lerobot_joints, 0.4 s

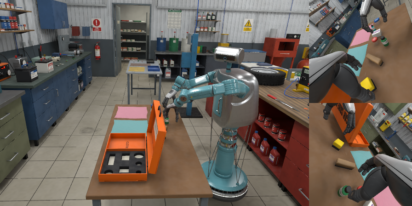R joints 76 9 -61 93 42 -85 39, 548 41 958, 0 0 -100, 87 50 0, 59, tips 15 10 125, 21 84 126, 4 84 125. L joints -49 127 44 92 128 -35 -31, 566 278 960, 1 -1 -100, -68 73 -1, 76, tips 15 -1 125, 21 -92 126, 4 -93 125. Torso joints 259. Base. Camera 794 1674 1580, -7 -94 -34, -100 6 3
{"right_j1.pos": 76.3, "right_j2.pos": 9.3, "right_j3.pos": -61.3, "right_j4.pos": 93.1, "right_j5.pos": 41.8, "right_j6.pos": -85.2, "right_j7.pos": 38.7, "right_grip.pos": 62, "right_thumb_x.pos": 14.9, "right_thumb_y.pos": 9.7, "right_thumb_z.pos": 124.7, "right_index_x.pos": 21.1, "right_index_y.pos": 83.9, "right_index_z.pos": 125.6, "right_middle_x.pos": 4.2, "right_middle_y.pos": 84.2, "right_middle_z.pos": 125.4, "left_j1.pos": -49.4, "left_j2.pos": 127.0, "left_j3.pos": 43.9, "left_j4.pos": 92.5, "left_j5.pos": 127.6, "left_j6.pos": -35.3, "left_j7.pos": -30.6, "left_grip.pos": 80, "left_thumb_x.pos": 15.3, "left_thumb_y.pos": -1.0, "left_thumb_z.pos": 124.6, "left_index_x.pos": 21.1, "left_index_y.pos": -92.3, "left_index_z.pos": 125.6, "left_middle_x.pos": 4.2, "left_middle_y.pos": -92.6, "left_middle_z.pos": 125.3, "t1.pos": 259.3, "forward.pos": 0.0, "left.pos": 0.0, "turn_left.pos": 0.0}

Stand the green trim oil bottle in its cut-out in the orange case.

{"right_j1.pos": 76.2, "right_j2.pos": 9.4, "right_j3.pos": -61.3, "right_j4.pos": 92.7, "right_j5.pos": 42.0, "right_j6.pos": -84.9, "right_j7.pos": 38.4, "right_grip.pos": 62, "right_thumb_x.pos": 14.8, "right_thumb_y.pos": 9.3, "right_thumb_z.pos": 124.7, "right_index_x.pos": 21.0, "right_index_y.pos": 84.4, "right_index_z.pos": 125.6, "right_middle_x.pos": 4.2, "right_middle_y.pos": 84.3, "right_middle_z.pos": 125.3, "left_j1.pos": -49.8, "left_j2.pos": 127.4, "left_j3.pos": 44.2, "left_j4.pos": 91.9, "left_j5.pos": 127.9, "left_j6.pos": -35.4, "left_j7.pos": -30.8, "left_grip.pos": 80, "left_thumb_x.pos": 15.4, "left_thumb_y.pos": -1.1, "left_thumb_z.pos": 124.3, "left_index_x.pos": 21.1, "left_index_y.pos": -91.7, "left_index_z.pos": 125.1, "left_middle_x.pos": 4.2, "left_middle_y.pos": -91.9, "left_middle_z.pos": 125.3, "t1.pos": 259.3, "forward.pos": 6.7, "left.pos": -0.6, "turn_left.pos": -0.6}
